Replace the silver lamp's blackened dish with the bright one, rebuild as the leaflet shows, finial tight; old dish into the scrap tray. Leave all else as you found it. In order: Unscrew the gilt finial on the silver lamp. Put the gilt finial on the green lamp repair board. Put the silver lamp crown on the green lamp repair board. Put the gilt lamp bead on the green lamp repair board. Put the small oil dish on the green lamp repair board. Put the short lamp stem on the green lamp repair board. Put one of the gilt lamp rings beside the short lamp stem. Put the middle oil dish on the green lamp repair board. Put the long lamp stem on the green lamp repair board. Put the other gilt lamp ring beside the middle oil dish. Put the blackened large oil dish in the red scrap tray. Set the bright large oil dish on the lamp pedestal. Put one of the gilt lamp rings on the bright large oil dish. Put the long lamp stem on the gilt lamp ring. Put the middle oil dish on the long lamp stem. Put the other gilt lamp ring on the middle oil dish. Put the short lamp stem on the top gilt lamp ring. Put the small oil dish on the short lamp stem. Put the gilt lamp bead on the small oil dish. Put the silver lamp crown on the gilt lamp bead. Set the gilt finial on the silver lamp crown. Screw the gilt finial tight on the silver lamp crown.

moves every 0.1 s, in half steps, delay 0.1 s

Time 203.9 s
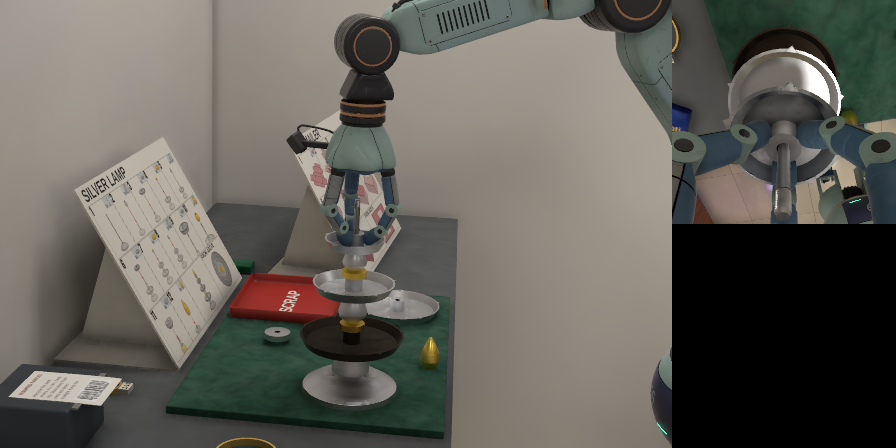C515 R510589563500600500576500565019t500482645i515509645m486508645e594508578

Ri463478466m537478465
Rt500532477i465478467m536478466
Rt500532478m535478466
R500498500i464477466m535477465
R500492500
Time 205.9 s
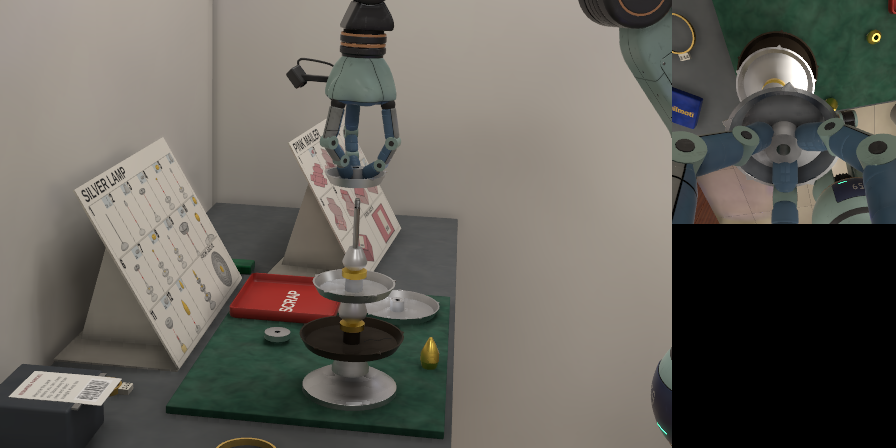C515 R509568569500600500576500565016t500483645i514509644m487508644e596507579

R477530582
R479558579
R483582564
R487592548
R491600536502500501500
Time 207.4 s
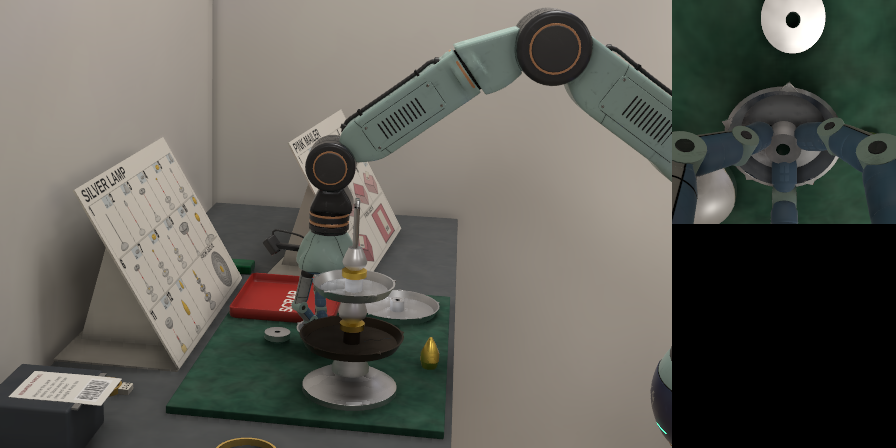C515 R501637597500600500575500566016t500483645i514509644m487508644e575527591

R500524500
R500508500
hold
hold
Rt500526484i472481478m528481477
Rt500509495i489492494m511492494
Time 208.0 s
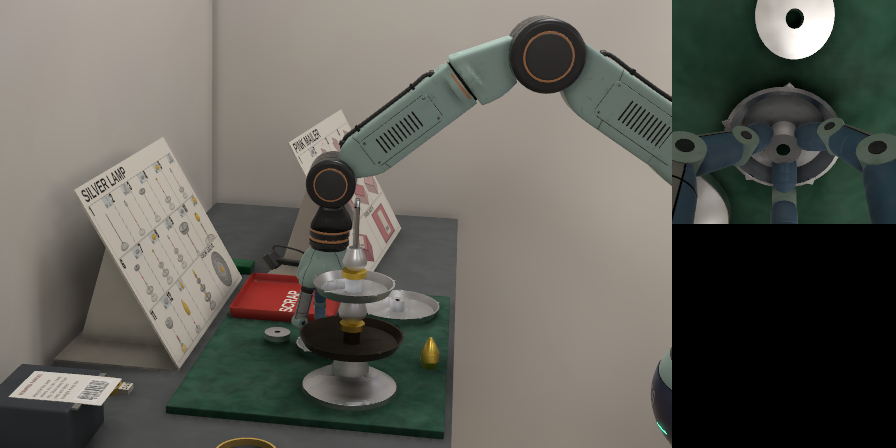C515 R502641597500600500575500566016t500483645i514509644m487508644e573530591

Rt500499500i501500500m499500500
R500502500t500497500i502501500m498501500
Rt500496500i504503500m496502500
Rm497502500
hold
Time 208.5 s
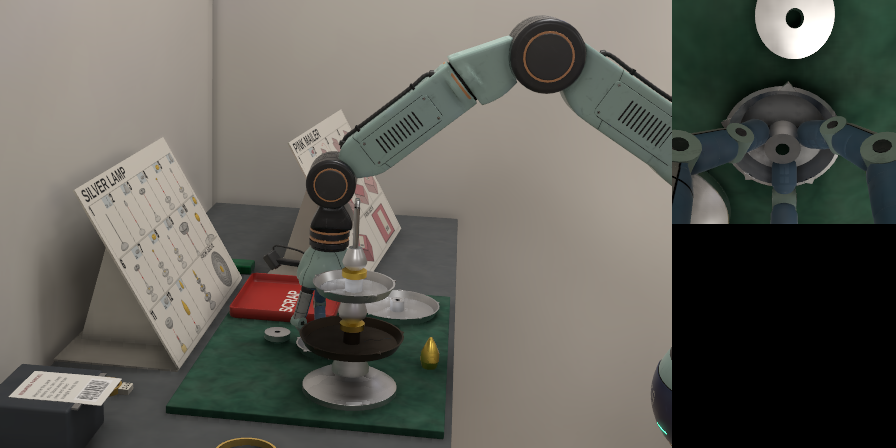C515 R502642597500600500575500566023t500479645i516510645m485509645e573530591

Rt500498501i503501501m496502501
R500498500t500497501i503501501m496502501
R500496500t500497501i503501501m496502501
R500492500i503501501m497502501
R500490500
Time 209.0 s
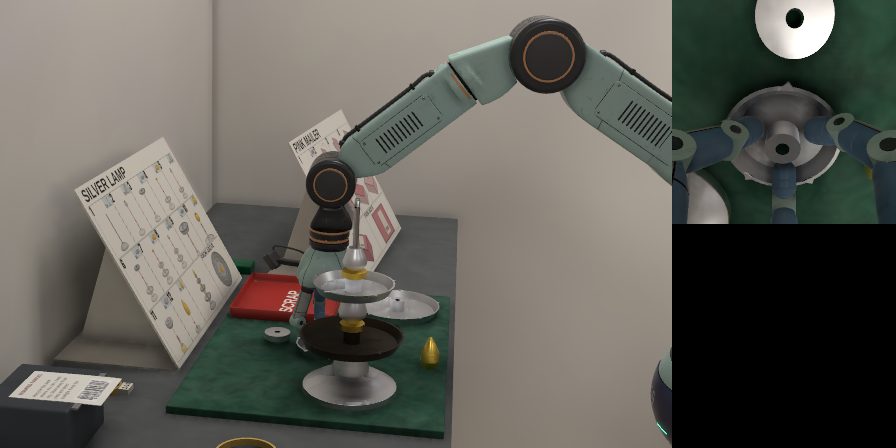C515 R502641597500600500575500566032t500475646i521512646m480512646e573530591

R500490500
R500494500t500499500
Rm499500500
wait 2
Rt500492500i508505500m493504500
hold
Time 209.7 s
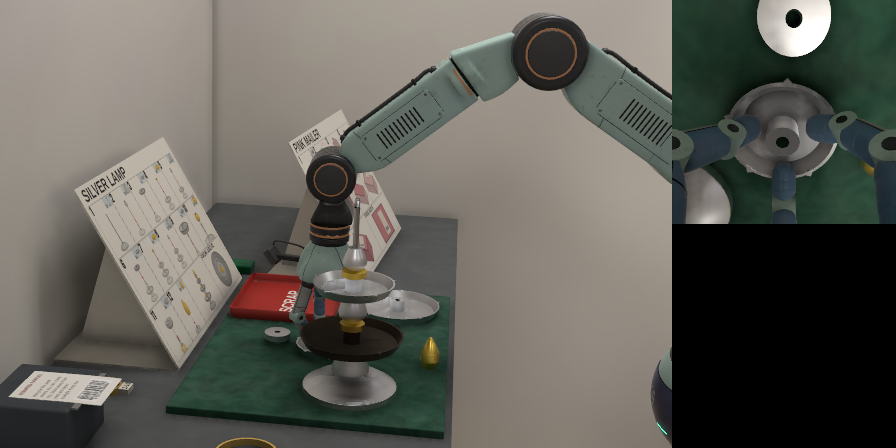C515 R502639597500600500575500566036t500474646i523513646m477513646e574529591

Ri506504500
Rm497502500
hold
hold
R500488500
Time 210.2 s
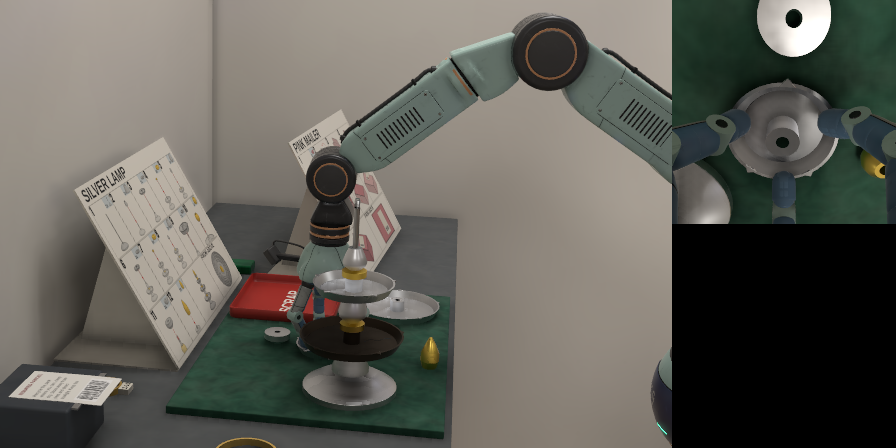C515 R502639597500600500575500566052t500466646i530517646m470517646e574529591

R501468498
R502444494
R502420487
R505404479
R507394473
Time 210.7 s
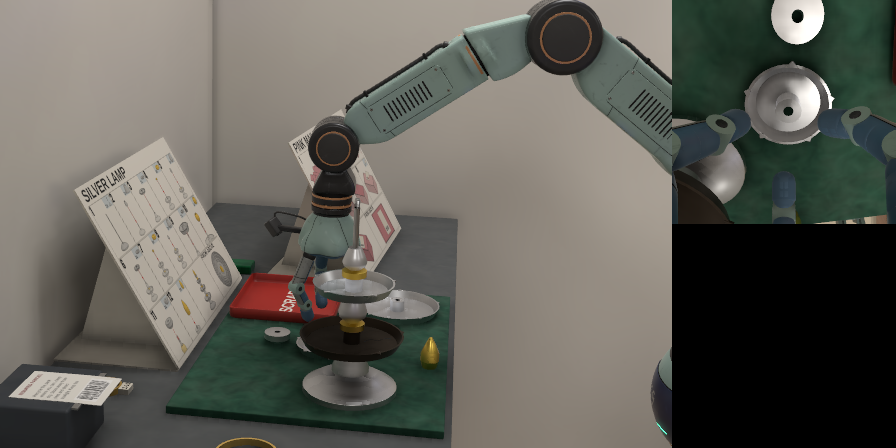C515 R502625595499600500575500566053t500466646i530517646m470517646e578523590

R508394471
R509394467
R510394463
R511396458
R513398452
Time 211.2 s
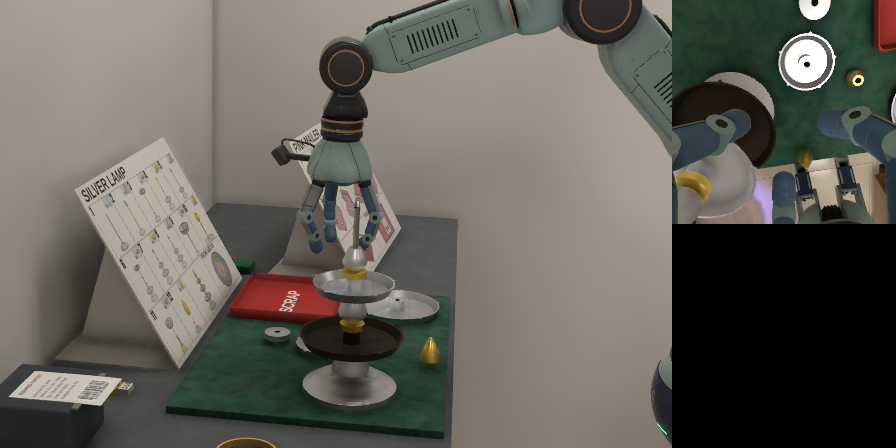C515 R504596586499600500575500566053t500466646i530517646m470517646e588512586

R513402448
R515412439
R518426431
R517454436
R514482443
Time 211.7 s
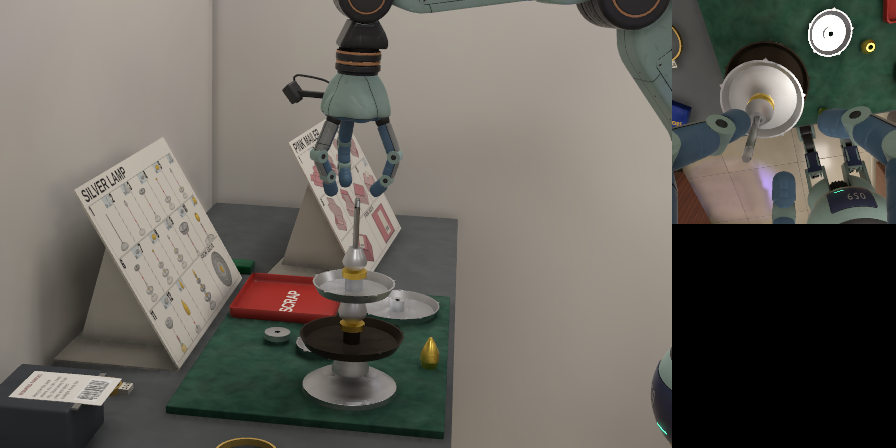C515 R509572570499600501575500566053t500466646i530517646m470517646e595507581

R507500463
R502504484
hold
hold
hold
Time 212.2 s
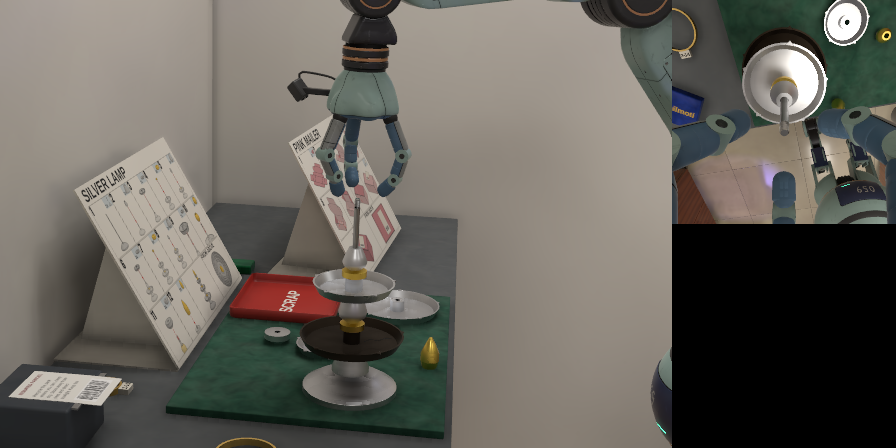C515 R510572563500600500575500566053t500466646i530517646m470517646e596506578

R502518501t500503500i496497499m504498499
R504538501t500515495i480488492m520489492
R503554500498500499500t500505499i493496498m507496498
R500564500t500518493i479488490m521488490
R499568502t500494503i509505504m491505504
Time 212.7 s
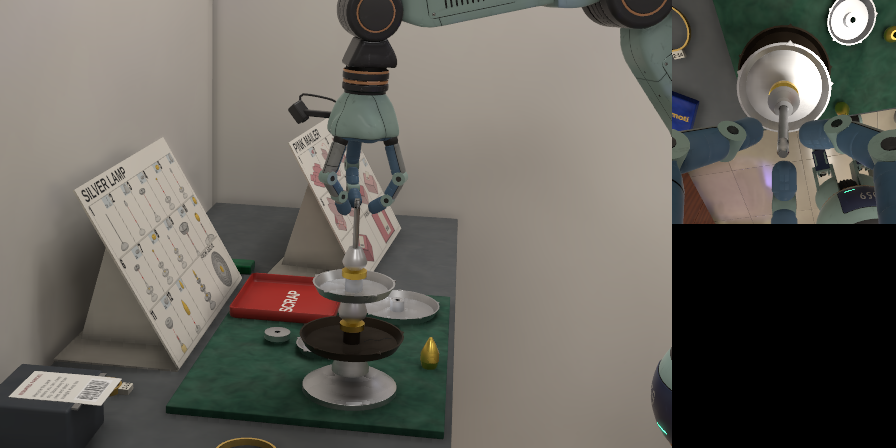C515 R511581563500600500575500566029t500475644i518510643m482511642e596507578

R500566500
R500552500i514508506m486508506
R500538500
R500522500
Rt500499500
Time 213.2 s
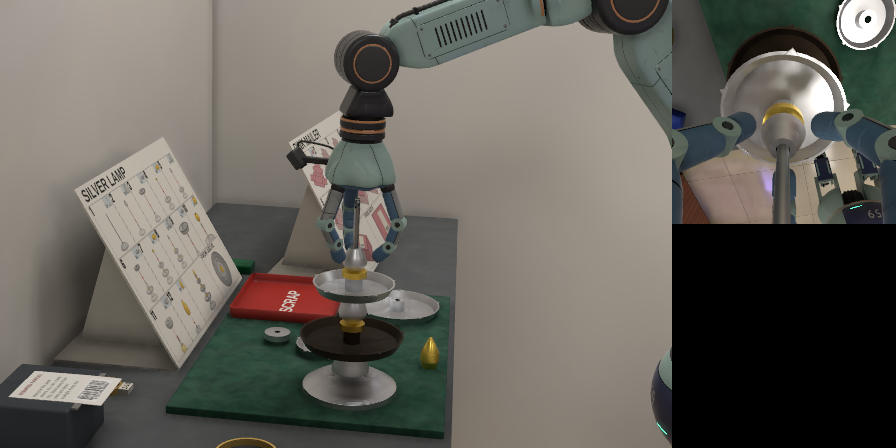C515 R511595563500600500575500566044t500470646i526515646m474515646e593509578

hold
hold
R500508500
R500516500
R500514500
hold
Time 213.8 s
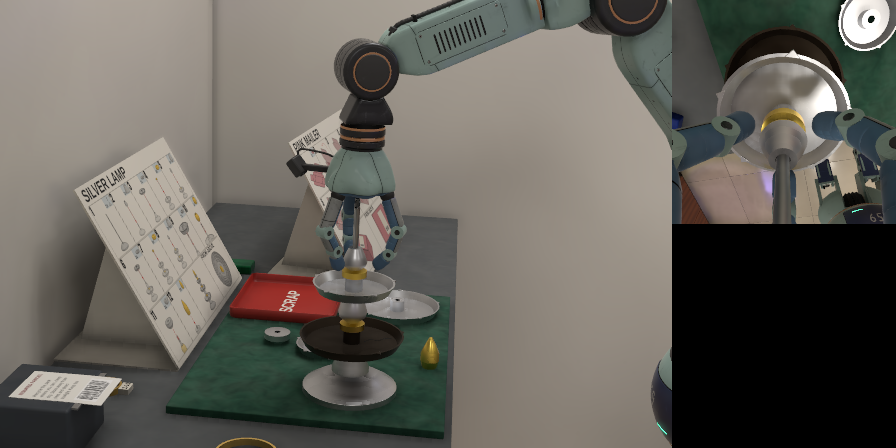C515 R511598563500600500575500566045t500469646i526515646m473516646e592509578

hold
hold
Rt500505500i496498500m504498500
hold
Rt500505500i496498500m504498500
Rt500505500i496498500m504498500
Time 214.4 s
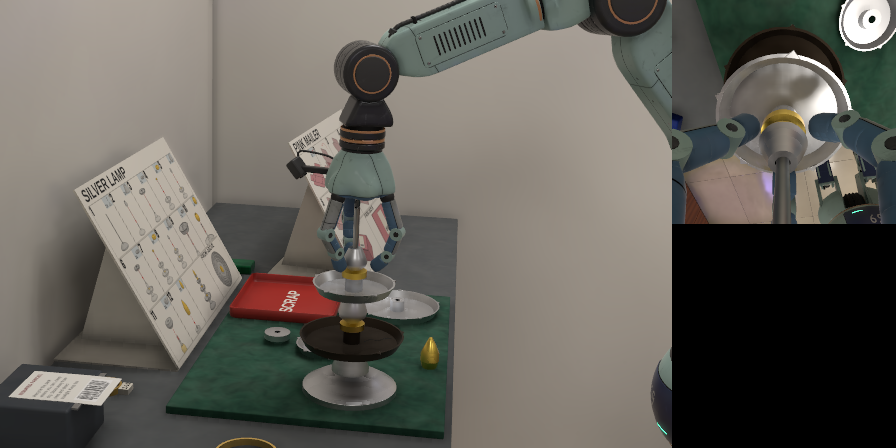C515 R511598563500600500575500566038t500473646i523514646m476514646e592509578

Rt500505500i496498500m504498500
Rm504498500
Rt500512495i485491493m515491493
R500500500t500519490i476486485m522487486
Ri477486486m521487487
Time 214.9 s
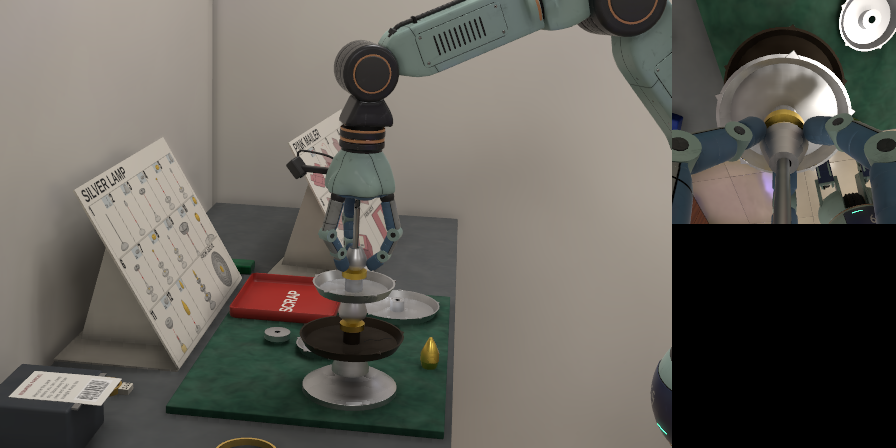C515 R511598563500600500575500566028t500478646i520512646m482511646e592509578

Rt500517492i480487488m518488489
Rt500516492
Rt500517492i480487488m519488489
Ri479487488
R500494500
R500486500
R500472500
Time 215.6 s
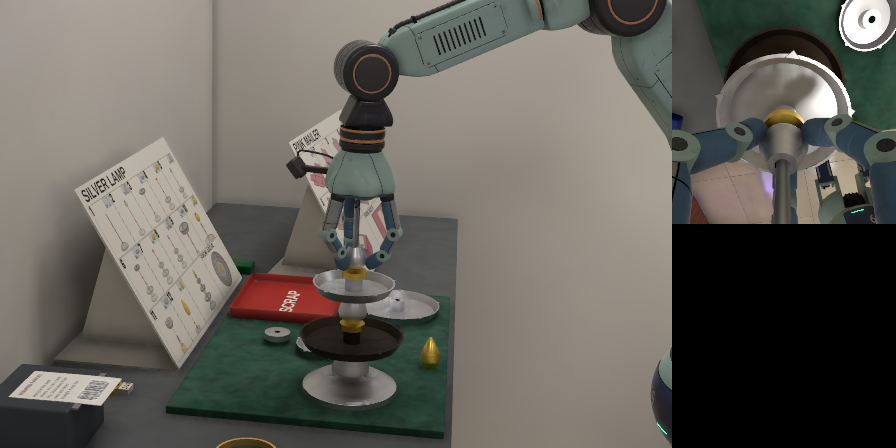C515 R511597563500600500575500566027t500478646i519511645m482511645e592509578

R500454500
R500434500
R500422500
R500418500
R500422500
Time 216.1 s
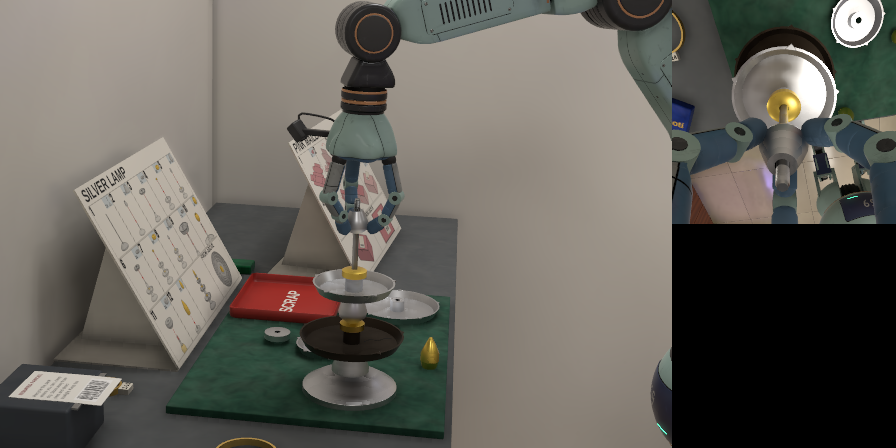C515 R511583563500600500575500566027t500478646i519511645m482511645e595507578

R500434500t500519491i478485487m520487488
R500450500t500522489i475484484m523485486
R500472500t500524487i473482481m525483483
R500488500t500525486i471481480m527483482
Ri472482480m526483482
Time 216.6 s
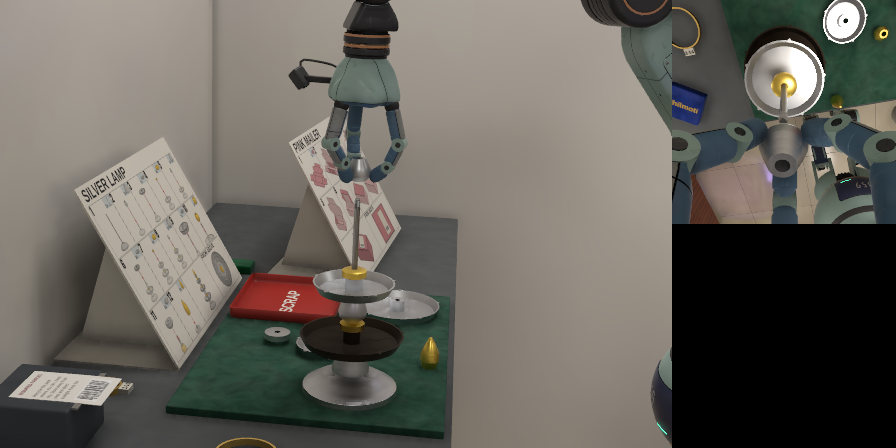C515 R511567563500600500575500566026t500478646i518511645m483511645e596506578

hold
hold
R507504518
R516508536
R524524555
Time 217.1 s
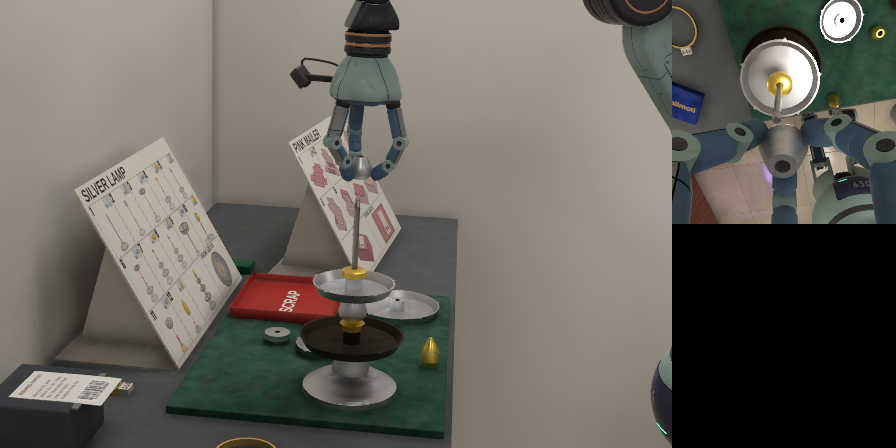C515 R512568566500600500575500566026t500479645i518511645m483511645e597506579

R529544566502500501500t500523488i475482483m524484484
R529564566t500517492i481486489m517487490
R525576560t500520490i478484486m520486487
R523584554t500523488i475483483m523484485
R521590550t500526485i471481479m527482481
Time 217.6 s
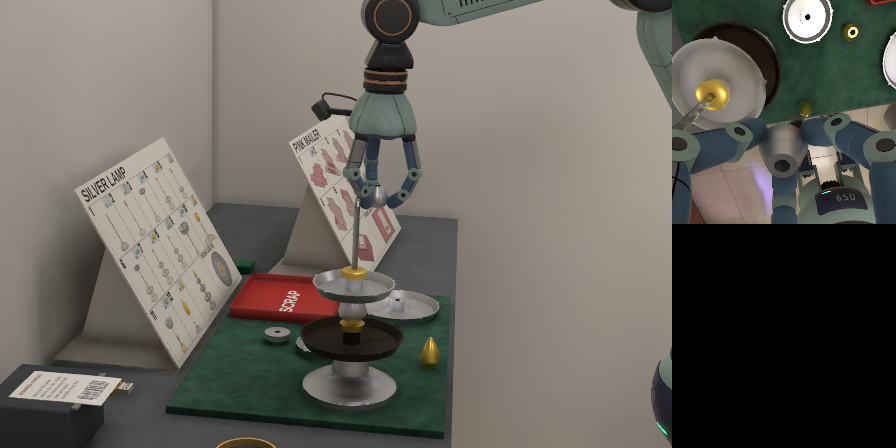C515 R519583582500600500575500566026t500478646i519511645m482511645e603501584

R520592544
R518592540
R516594539
R514596535
R514598532t500526485i471480478m527481480
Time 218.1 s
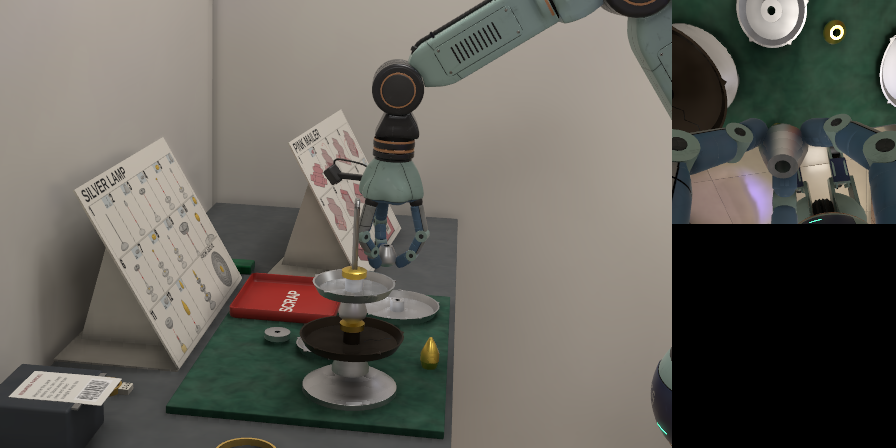C515 R524609594500600500575500566026t500479645i518511645m483511645e600503588

R512598528
R509596524
R507592518
R506576509
R502558504
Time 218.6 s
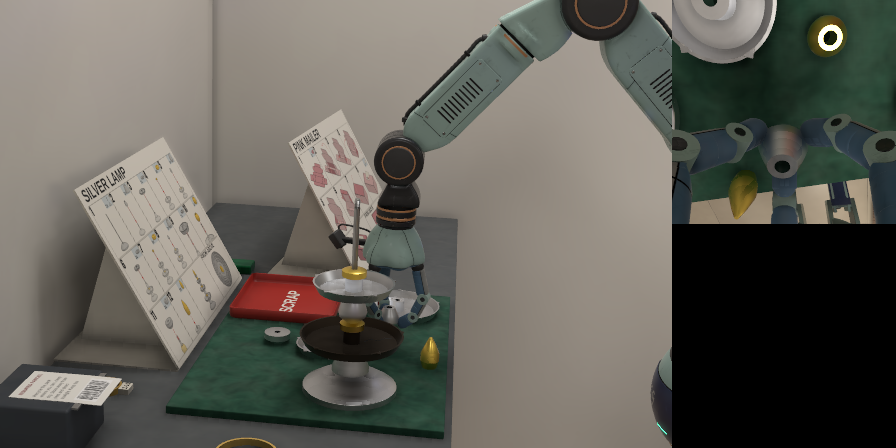C515 R527635600500600500575500566026t500479645i518511645m483510645e590512592

R502536501
R500522500t500522489i476483485m522484486
R500508500t500519491i480484488m518486489
Ri480484487
hold
